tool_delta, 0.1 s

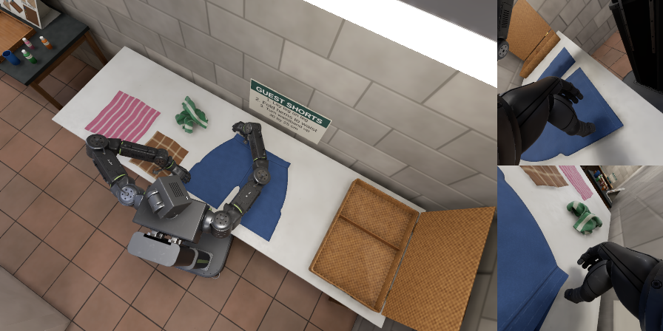R -14 1489 752, 7 99 11, -84 0 54, 51, tips 13 8 104, 17 71 105, 4 71 105, -10 72 102, -24 73 91. L -341 1486 456, 0 100 0, -85 0 53, 49, tips 13 -9 105, 18 -70 105, 4 -70 105, -10 -72 102, -23 -73 91. Base. Camera 1583, 3 94 34, 100 -3 0

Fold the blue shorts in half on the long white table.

R501503527500504500498t500500500i500500500m500498500r500500500l500499500 L503496530500500500499t500500499i500501500m500500500r500502500l500501500 B500500500
